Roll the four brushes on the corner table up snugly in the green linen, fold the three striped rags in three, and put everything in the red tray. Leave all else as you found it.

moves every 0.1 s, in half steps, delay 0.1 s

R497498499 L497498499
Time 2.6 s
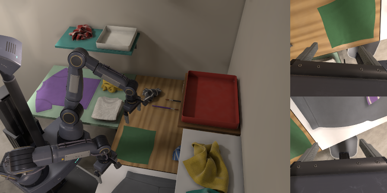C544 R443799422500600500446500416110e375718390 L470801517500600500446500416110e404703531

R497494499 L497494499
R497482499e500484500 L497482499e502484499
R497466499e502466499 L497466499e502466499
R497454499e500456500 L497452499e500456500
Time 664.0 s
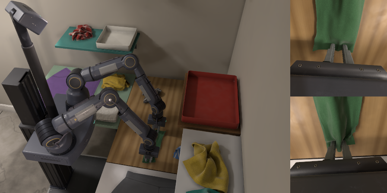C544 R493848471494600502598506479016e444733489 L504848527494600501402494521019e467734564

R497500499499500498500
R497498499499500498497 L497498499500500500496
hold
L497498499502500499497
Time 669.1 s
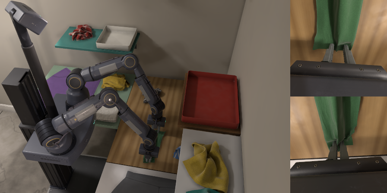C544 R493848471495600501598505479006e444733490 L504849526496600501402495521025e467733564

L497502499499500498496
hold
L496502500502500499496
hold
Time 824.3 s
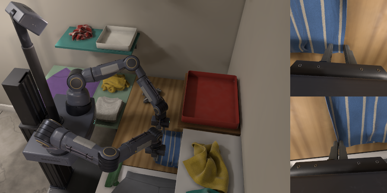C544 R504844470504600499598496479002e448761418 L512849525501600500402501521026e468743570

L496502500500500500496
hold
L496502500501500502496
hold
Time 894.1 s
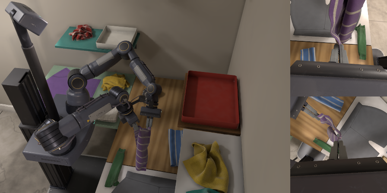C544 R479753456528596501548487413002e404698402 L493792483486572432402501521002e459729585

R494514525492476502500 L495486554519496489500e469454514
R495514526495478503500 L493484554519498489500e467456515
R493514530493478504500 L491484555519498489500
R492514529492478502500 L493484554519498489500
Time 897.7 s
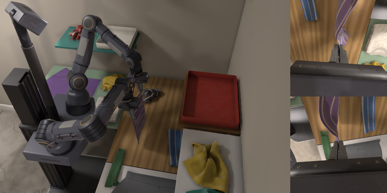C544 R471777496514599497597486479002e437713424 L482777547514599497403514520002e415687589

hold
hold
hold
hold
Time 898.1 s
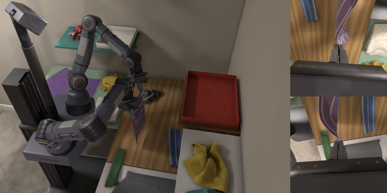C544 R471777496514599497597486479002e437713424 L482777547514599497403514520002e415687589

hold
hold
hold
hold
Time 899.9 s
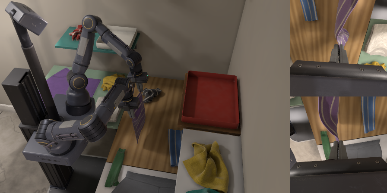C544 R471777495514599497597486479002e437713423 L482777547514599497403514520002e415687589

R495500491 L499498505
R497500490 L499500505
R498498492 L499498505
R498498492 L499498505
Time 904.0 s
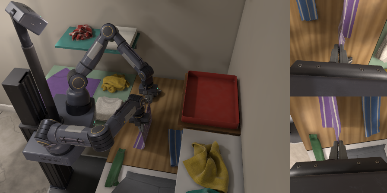C544 R485801489511599498597489479002e444727422 L497801547510599497403511520002e438703591

R531532493 L531530493
R533530492 L531530493
R530530491500500500500 L531530493
R528530492 L530530491500500500500
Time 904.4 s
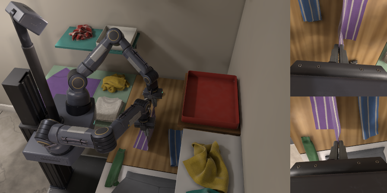C544 R492808488511599498597489479002e447732423 L504808545510599497403511520002e446710589

R529532494e512534509 L530530491501500502500
R531532493501500502500 L531532493
R530530491 L531532493
R528528492 L528530492
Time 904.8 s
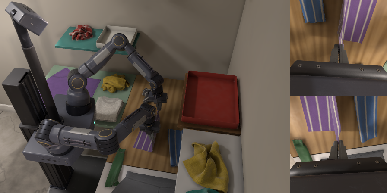C544 R499816486510600498597490479002e449739425 L511815544509600498403509521002e452717587

R526532493 L525530492500500500500
R525532494500500500500 L524530493
R520530495500500504500 L522530494502500503500
R520530495501500506500 L520530495501500506500
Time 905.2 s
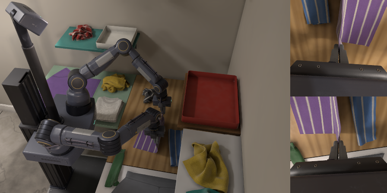C544 R505822485509600498597491479002e451744428 L517822542509600498403509520002e457724584

R517530494501500506500 L519528496501500506500
R513524494501500506500 L514522496500500504500
R507512496 L508512498
R502504499 L502504499e506514499
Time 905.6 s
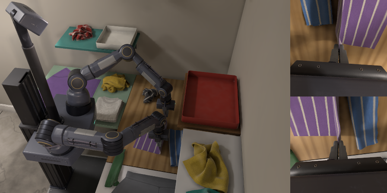C544 R509829484504600499598496479002e453749431 L521829542504600499402504521002e462731580

Le504510502
hold
hold
hold
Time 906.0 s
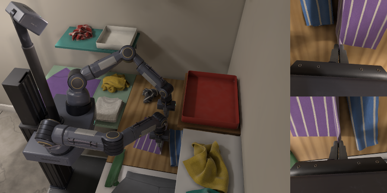C544 R510829484504600499598496479002e453750432 L522829542504600499402504521002e462733581

R492504502499502494500e498506492 L496506500499502494500
R485508507497504488500 L493512504497504488500
R480512510498504485500 L491516508498506485500
R477514509497504483500 L491518508498506485500
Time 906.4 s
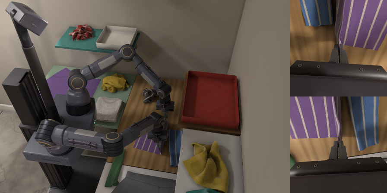C544 R508831485509600498597490477002e453750430 L521831542509600498403510522002e461732582

R476518510497506483500 L491522508497506483500
R477518509496506486500 L490522506495504484500
R478518511496502486500 L488520507495502484500
R477520509495500484500 L485518507495502484500
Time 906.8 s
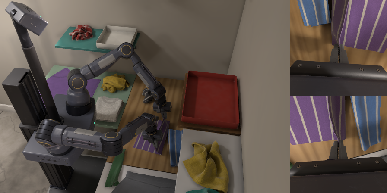C544 R504835487520598495594479474002e452748429 L520836544521598494406521525002e459730586

R476522507495500484500 L484518505495500484500
R477522509496500486500 L484520508496500486500
R479522508498500485500 L488518507498500485500
R483522506495500484500 L487516506497500483500
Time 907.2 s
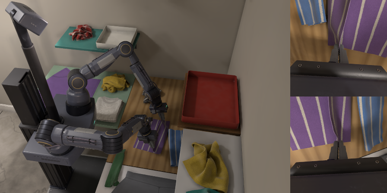C544 R499840489531595492591468475002e452747431 L517841546531595492409532525002e458728586

R486518504497500488500 L487514501497500488500
R488516503499500491500e503514505 L488514500498500492500
R489516502498500492500e503516505 L491516501498500492500
R489516502498500492500 L492514502498500492500
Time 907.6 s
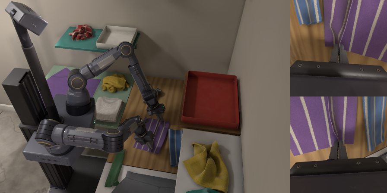C544 R497844490539592490588460476002e453748433 L515844546539591489412540524002e459726583

R490512503498500492500 L492512502498500492500
R492510502498500492500 L494508501498500492500e499520522
Le501512509
hold
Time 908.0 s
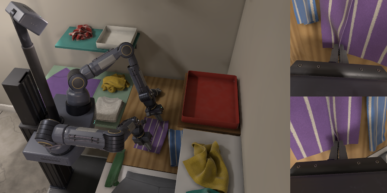C544 R495847491544589488586455476002e454750435 L514847547544589488414545523002e458730587

hold
hold
R499496498500500500510 L496498498500500500510
R499496498500500500516 L496496498500500500516
R499494498 L499494498
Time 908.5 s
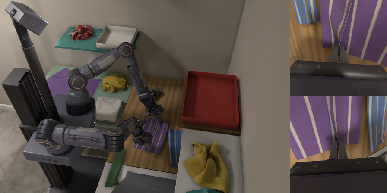C544 R495847491544589488586455476002e454750435 L514847546544589488414545523002e458730588

hold
R497496499
L497496499500500500503
R496498500 L494496501
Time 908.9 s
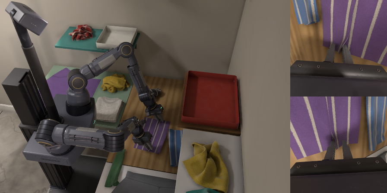C544 R495846491544589488586455476018e454749435 L514846546544589488414545523019e458730587

R493496500499500498503 L489496502
R488494500 L485494502
R485492502 L480492502502500499503
R483492503 L477490505
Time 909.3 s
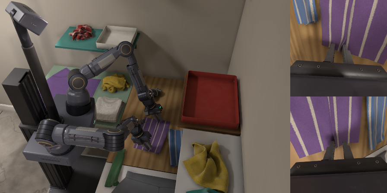C544 R494845491544589488586454477021e454749435 L512845547544589488414545524022e457729589

R483490503501500502505 L478490506500500500504
R483484503503500510500 L475486506501500509500
R483478503505500516505 L478480506505500516505
R481474504506500517500 L480470502506500517500e498442443
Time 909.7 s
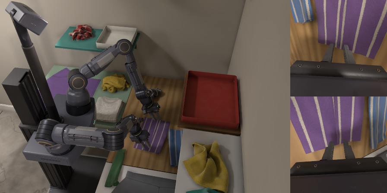C544 R490843492540591489588458476031e453747435 L507843549540591489412542524031e456726590

R480472502507500519504 L480470505507500519504
R480474505505500520500 L475474506505500520500
R478482506505500520500 L473482502505500520500
R476492507506500517500e499512491 L473494505504500519500
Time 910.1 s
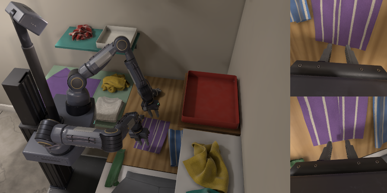C544 R486838493527596493593472475035e452743432 L503837550527596493407528525035e454717583

R475500506505500516504 L472502503503500517503
R472506508505500516500 L468506505505500516500
R471508510505500516500 L468508505505500516500
R471512510505500516500 L467512504505500516500
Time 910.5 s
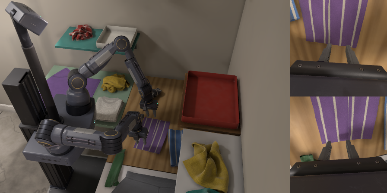C544 R481838495515599496595485474039e452745430 L497838551515599496405515526038e453718586

R473512509505500516503 L470512504505500516504
R475512508503500517500 L473510505505500516500
R478508506504500514500 L476508503505500516500
R486504504502500508500 L486504499
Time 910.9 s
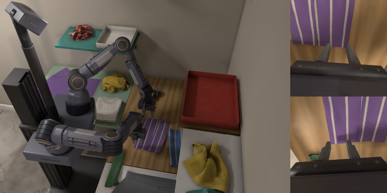C544 R476841497503600499596497474042e452749430 L491841552503600499404503527042e454720587

hold
L497498499500500500500
hold
R499500498 L498500501
R502512499 L498510501500498500500
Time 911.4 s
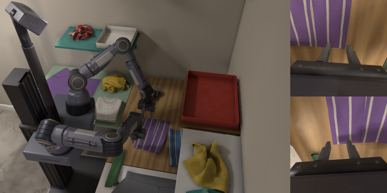C544 R475841497501600500596499474042e452750430 L490841552500600500404500527042e455721587

R503524501500498500500 L498522504
R502528503e503526505 L498526504500498500500
R501524502 L498524504
R500518500 L498518501
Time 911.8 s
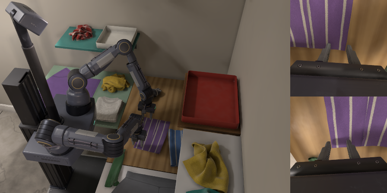C544 R476846498500600500597500475042e453753431 L490846553500600500403500525042e456724587

R499510498 L497510499
R497508499 L499506498
R499506498 L499504498
R500504500 L499504498
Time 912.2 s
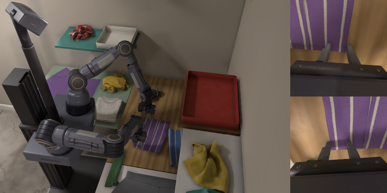C544 R476849498500600500597500474042e453755431 L490849553500600500403500525042e457726586

L497502499
hold
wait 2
R500504500501500502496 L499502498501500502496
R502504499
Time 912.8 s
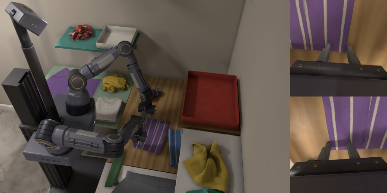C544 R476849498500600500597500475042e453755431 L490849553500600500403500525042e458727586

L502502499
R501504497
R502504496 L502502499500500500496
R501504497500500500496 L502502499500500500496
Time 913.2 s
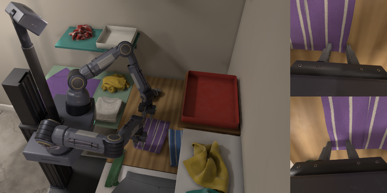C544 R477849498500600500597500475038e453756431 L491849553500600500403500525035e458727586

R501504497 L502502499500500500496
R501504497500500500496 L501502497500498500496
R503504498 L501502497500498500496
R501504497500500500496 L502502499500500500496
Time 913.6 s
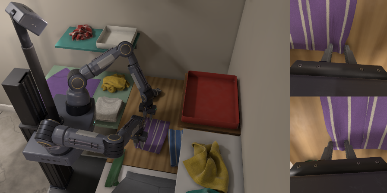C544 R477849498500600500597500475030e453755432 L491849552500600500403500525027e458727586

R501504497 L502502499500500500496
R501504497500500500496 L502502499500500500496
R502504496 L501502497500500500496
R501504497500500500496 L501502497500500500496
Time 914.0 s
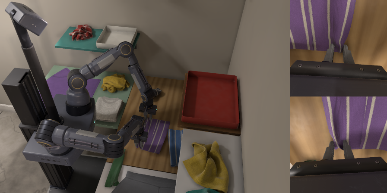C544 R478849498500600500597500475023e453755432 L492849552500600500403500525020e458728586

R502504496 L500502500500500500496
R501504497500500500496 L500502500500500500496
R503504498 L502502499500500500496
R501504497500500500497
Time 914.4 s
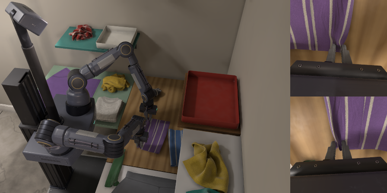C544 R478849497500600500597500475016e453756432 L493849552500600500403500525012e458728586

R501504497
hold
hold
R499502498500500500497 L500500500500500500497
R499500498500500500506
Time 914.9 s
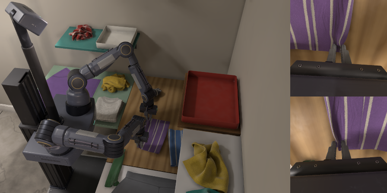C544 R479849497500600500597500475010e453756432 L493849552500600500403500525008e458728586

R499500498500500500506 L498500501500500500497
R497500499500500500506
R498500497500500500508 L498500501500500500504
hold
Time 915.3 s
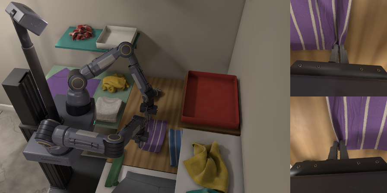C544 R479849497500600500597500475005e453756432 L493849552500600500403500525003e458728586

hold
R497500499
R497500499500502500506 L497500499502500499497
hold
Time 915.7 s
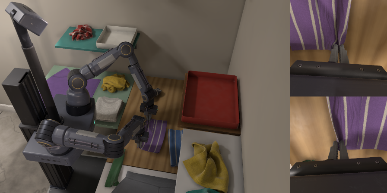C544 R479849497500600500597500475003e453755431 L493849552500600500403500525004e458728586

R499500498500500500506
L498498501500500500506
L498498501500500500506
hold
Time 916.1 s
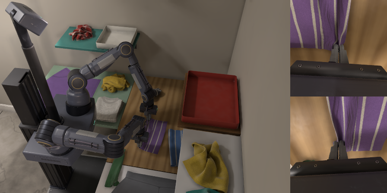C544 R479849497500600500597500475003e453755432 L493849552500600500403500525002e458728586

hold
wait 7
R499494498499500498500 L497494499
R499488498500500496500 L499488498499500498500
R499484498500500496500 L500482500500500496500
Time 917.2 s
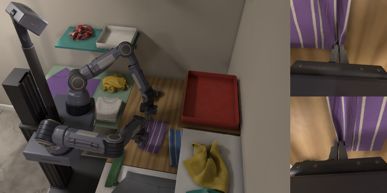C544 R479848497500600500597500475003e453755432 L493848552500600500403500525002e458728586

R499484498498500497500 L500482500500500496500
R499484498498500497500e500496500 L499484498500502496500
R499484498 L499484498
R499484498500500496500 L499484498500500496500
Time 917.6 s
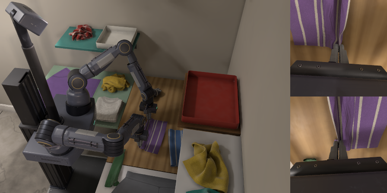C544 R479845497503600499597497475003e453753431 L493845552503600499403503525002e457724586

R499484498 L499484498
L498488501
hold
hold
